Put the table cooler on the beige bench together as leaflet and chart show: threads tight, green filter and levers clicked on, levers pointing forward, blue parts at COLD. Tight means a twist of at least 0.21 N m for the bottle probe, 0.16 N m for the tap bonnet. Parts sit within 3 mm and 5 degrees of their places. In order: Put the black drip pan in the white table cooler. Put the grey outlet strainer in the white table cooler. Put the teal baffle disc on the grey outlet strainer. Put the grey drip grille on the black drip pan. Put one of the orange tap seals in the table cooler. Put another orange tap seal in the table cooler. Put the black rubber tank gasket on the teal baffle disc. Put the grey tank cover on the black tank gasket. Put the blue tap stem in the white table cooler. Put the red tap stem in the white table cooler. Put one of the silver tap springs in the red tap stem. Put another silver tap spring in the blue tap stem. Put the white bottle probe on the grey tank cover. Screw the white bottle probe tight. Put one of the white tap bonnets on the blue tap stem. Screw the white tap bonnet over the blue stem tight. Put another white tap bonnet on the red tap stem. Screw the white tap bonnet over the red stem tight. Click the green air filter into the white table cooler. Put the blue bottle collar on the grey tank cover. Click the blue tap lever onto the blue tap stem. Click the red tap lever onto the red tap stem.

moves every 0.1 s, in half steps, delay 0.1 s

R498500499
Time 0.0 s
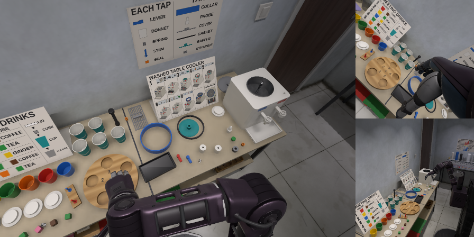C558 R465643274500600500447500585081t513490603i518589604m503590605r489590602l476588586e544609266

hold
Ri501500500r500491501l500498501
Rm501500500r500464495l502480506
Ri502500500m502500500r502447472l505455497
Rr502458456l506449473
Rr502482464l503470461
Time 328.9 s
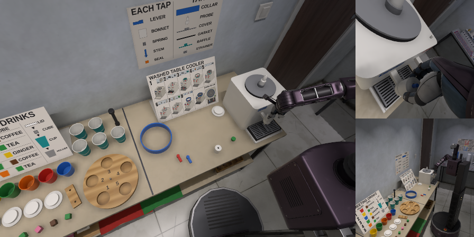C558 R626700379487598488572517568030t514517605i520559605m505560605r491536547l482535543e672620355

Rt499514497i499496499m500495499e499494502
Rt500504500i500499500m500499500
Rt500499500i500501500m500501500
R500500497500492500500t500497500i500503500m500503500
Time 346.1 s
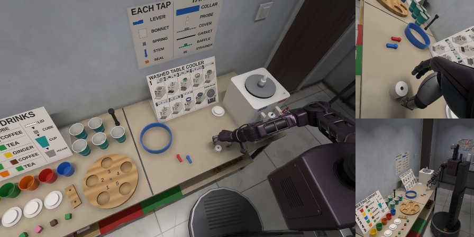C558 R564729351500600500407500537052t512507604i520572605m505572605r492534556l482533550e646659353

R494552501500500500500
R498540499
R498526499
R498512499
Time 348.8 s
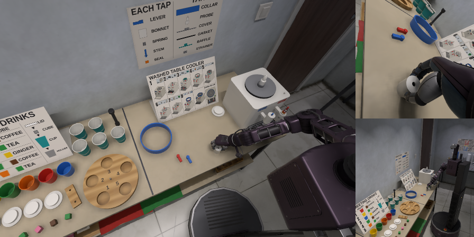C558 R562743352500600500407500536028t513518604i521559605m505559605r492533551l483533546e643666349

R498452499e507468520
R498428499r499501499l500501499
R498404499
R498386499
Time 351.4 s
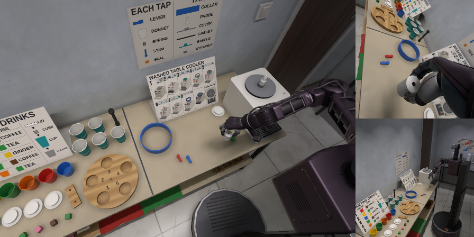C558 R565694347501600500405501532028t513518604i521559605m505559605r492535547l482535543e651636361

B470451545
Rt503521494m499491497r500501499 B471450546
B473454542
R497500500 B477462535
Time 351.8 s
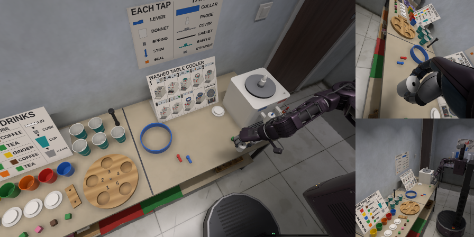C558 R578694333500600500402500518028t513518604i521559605m505559605r492535547l482535543e660636359

B483472526
B490483516
hold
hold
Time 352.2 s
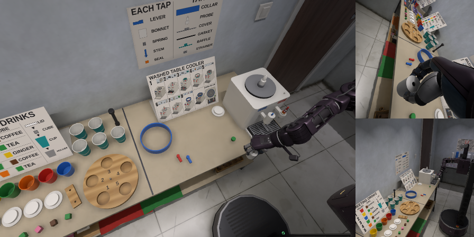C558 R587693326500600500401500510028t513518604i521559605m504558605r492536547l482535543e666636359

hold
hold
hold
hold
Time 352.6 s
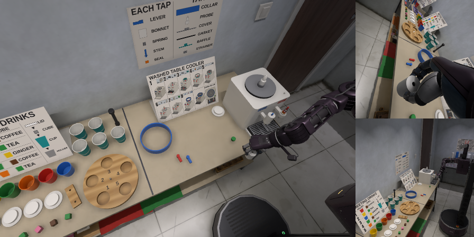C558 R586694326501600500401501510028t513518604i521559605m504558605r492536547l482535543e666636359

hold
hold
R535486534500488500500
R571472572500476500500
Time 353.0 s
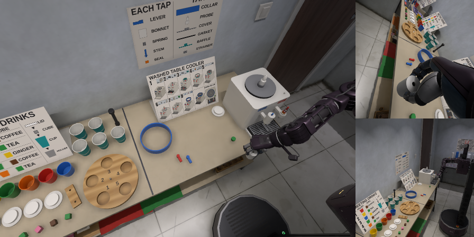C558 R587694326500600500401500510028t513518604i521559605m504558605r492536547l482535543e666636359

R594462592500468500500t501521494m501492497
R594460592500468500500
R588460592500470500500
R584460592500470500500
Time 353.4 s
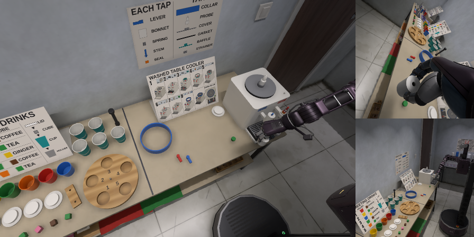C558 R603687343501600501400501491028t513518604i521559605m506559605r492536547l482535543e687622359

R585460593500470500500
R589460591500468500500
R592460590500468500500
R590462589498466499500
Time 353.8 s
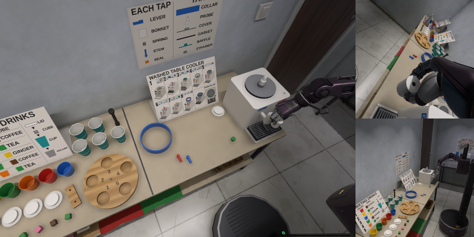C558 R621680361500600501404501470028t513518604i521559605m506559605r492536547l482535543e703617354

R589464591498466499500e513500493
R588472590500466500500e500498500
R578498579500468500500e480504510
R564530564498470499500e466518515
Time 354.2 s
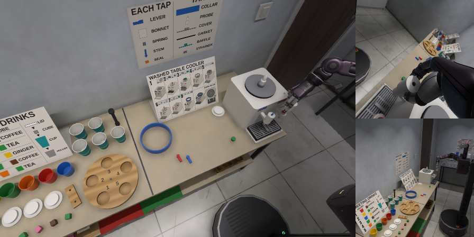C558 R639673380500600500414500449028t512518604i521559605m506559605r492536547l482535543e707618352

R536552538500478497500
R513560513
R501542498500496497500
R500516497
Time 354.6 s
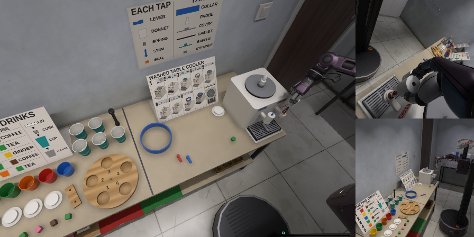C558 R648682389500600499422500437028t512518604i521559605m506559605r492536547l482535543e702622355

hold
hold
hold
R498504499503500500500t503521494i498489497m499491497
R498510499
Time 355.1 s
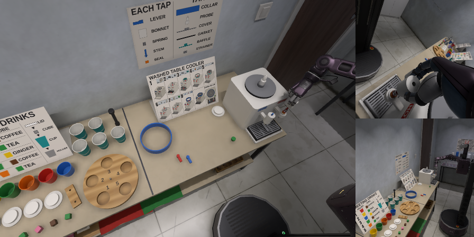C558 R648684389501600499423500437028t512518604i521559605m506559605r492536547l482535543e701624355

R498512496
R498512496
R498510499
R498512499
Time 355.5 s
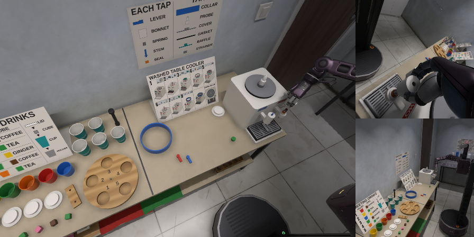C558 R648687389501600500423501436028t513518604i520560605m505559605r492536547l482535543e701625355

R500524497
R498538496
R500546497
R498548499
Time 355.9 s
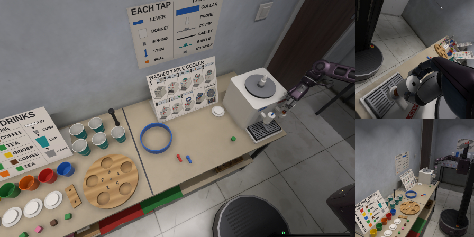C558 R648691389501600500423500437028t513518604i520560605m505559605r492536547l482535543e700627355

R498534499
R498518496
R498510496
R500510497
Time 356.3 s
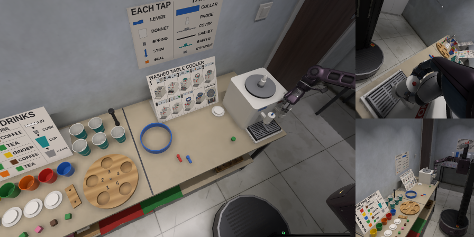C558 R648699389501600500423500437028t513518604i520560605m505559605r492536547l482535543e698632355

hold
hold
R500502497501546498500e540488488
R501504498501590498500
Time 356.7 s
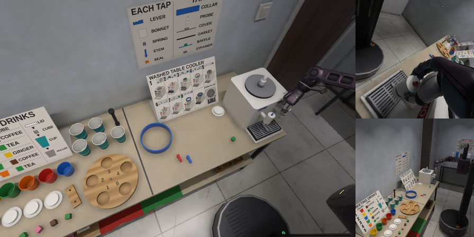C558 R648700389501600500423500437028t513518604i520560605m505559605r492536547l482535543e697632355

R502502497500614500500
R502502497500614500500e567468468
R501502498502594501500
R500502497500570503500
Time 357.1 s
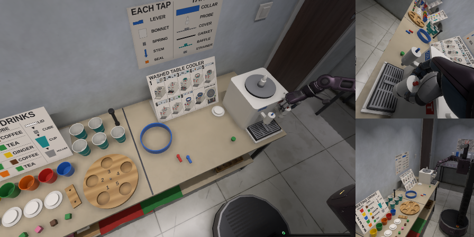C558 R648700389502600500400502500028t513519604i520560605m505559605r492536547l482535543e712627350

R500502497500556503500
R500502497500554500500
R500502497500554500500
R498502496499552502500
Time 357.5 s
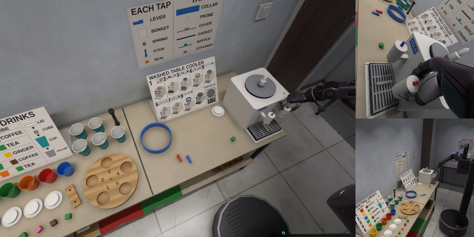C558 R648700389501600500410501543028t513519604i520560605m505559605r492536547l482535543e714620348

R498502496499552502500
R498502496500552500500
R498502496500558500500
R500504497500582500500
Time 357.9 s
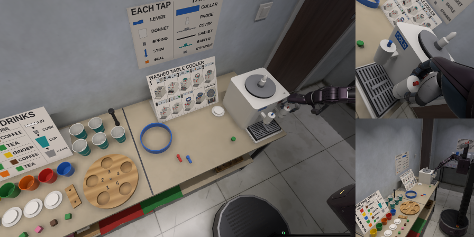C558 R648700389501600499431501572028t512519604i520560605m505559605r492536547l482535543e716623347

R500502497500604500500e469530517
R498502496500616500500
R497502498501608498500e440522532
R497502498501566498500
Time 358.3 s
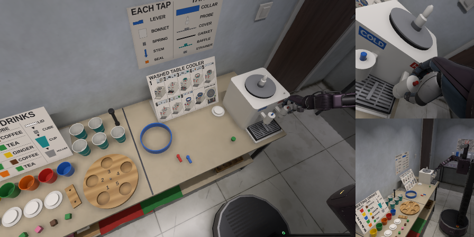C558 R648700389499600498490502599028t512519604i520560605m505559605r492536547l482535543e711629350

R497502498501528498500
hold
hold
R498502499500500500500t504520495m500492498
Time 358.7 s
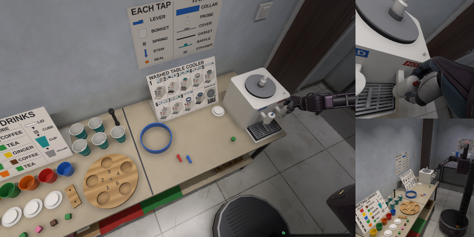C558 R648700389500600499519501598028t512519604i520560605m505559605r492536547l482535543e706630352

Rt502510498i499495499m500496499
Rt500499500i500501500m500501500
Rt500498500i500502500m500502500
R498502499498494499500t500496500i500504500m500504500
R498500499493458500500t501494500i500507500m500507500r500500501l500499502
R498498499488416499500i500505500r500499503l500499503e547476478
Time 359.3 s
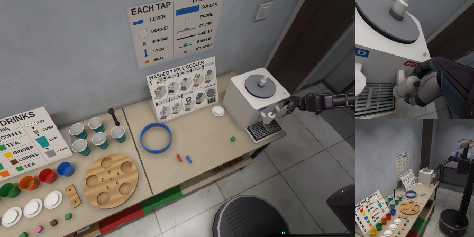C558 R648701389500600499518501598034t511516604i520562605m505562605r492536547l482535543e706630352

R498496499487394497500t501497500m500503500r500498506l501498503
R498496499485390496500l500499504
R496496499486398495500r500500503e504460501
R494496501489408494500t500501500r500501503l500500503
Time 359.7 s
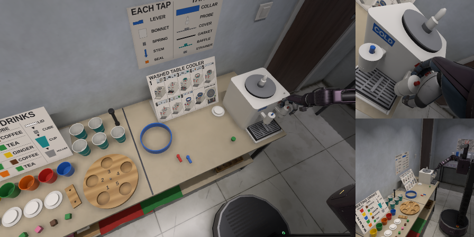C558 R648701389506599490455511589043t513511604i520567605m505567605r492534552l482533546e713626349

R493496502494412495500r500500502
R494496501497412498500m500501500e486492509
R497498498498410499500r500499501
R498496496500404500500r500500501l500500501
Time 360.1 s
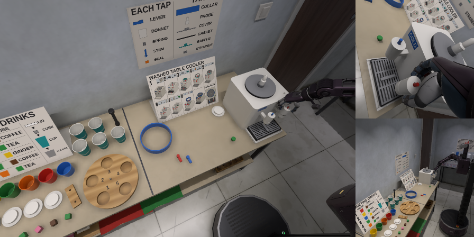C558 R648700389516598492412518544043t513511604i520567605m505567605r492534555l482533549e710621351

R499498494500394500500
R496498495500388500500e459520517
R496498495500388500500
R498496496500388500500
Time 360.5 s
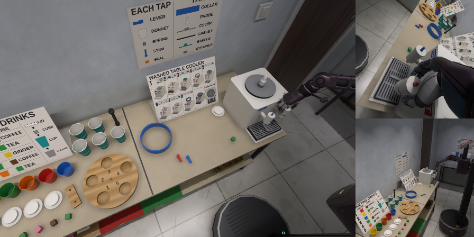C558 R648700389517598504405518475043t513512604i520567605m505567605r492534556l482533550e705626353

R501498496500390500500e443514519
R501498496500406500500e444492518
R501498496501424498500e451478515
R501496498501454498500
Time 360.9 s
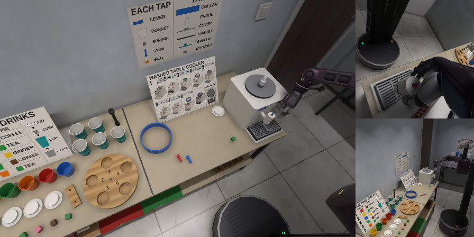C558 R648700389509599514446517417043t513512604i520567605m505567605r492534556l482533550e693627358

hold
hold
hold
hold
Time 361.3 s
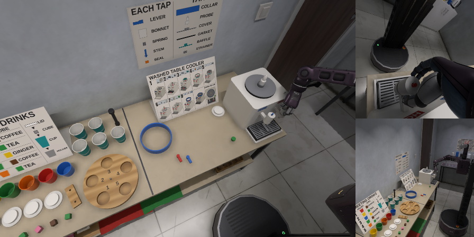C558 R648700389506599516464517408043t513512604i520567605m505567605r492534556l482533550e689625359

Rt500505500i500495500m500495500
hold
Rt500505500i500495500m500495500
Rt500504500i500495500m500495500
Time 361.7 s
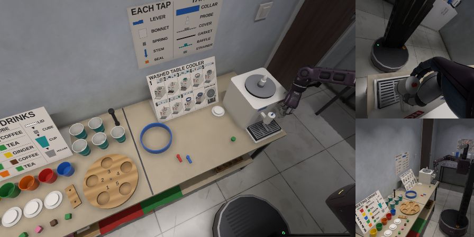C558 R648700389506599516464517408034t513516604i520562605m505562605r492534556l482533550e689625359

Rt500504500i500495500m500495500
Rt500503500i499499500m500499500
Rt501510498i499497499m500496498r500500498l501500498
R498500499500506500500t501517496i499493498m500493497
R497500498500544500500t501517495i499492498m500492497r500500497l501500498e522494494
R497498498502586501500t501518495i499490498m500491497l500500498
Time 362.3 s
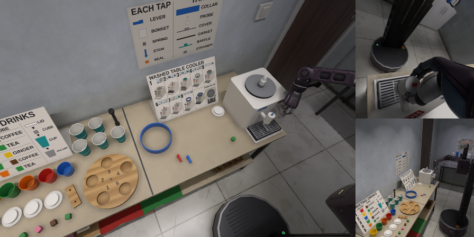C558 R648700389507599516463517409030t513518604i520561605m505561605r492534554l482533549e689625359

R498498499502610501500m500491498r500500498e561482483
R497498500500616500500r500500498l500500498
R497498500500616500500r500500498
R497498500500614500500
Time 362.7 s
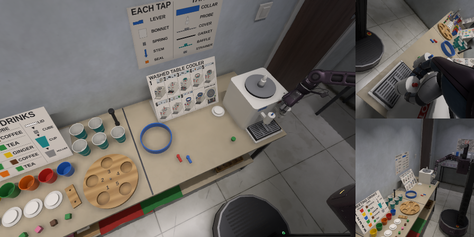C558 R648700389517598507409518462029t512518604i521560605m505561605r492534551l482533546e700622356

R499498502502604501500t503518496r500500498l500501498
R499498502502592501500
R498498499500586500500e506464495
R498498499499582502500r500501498l500501499e505482496
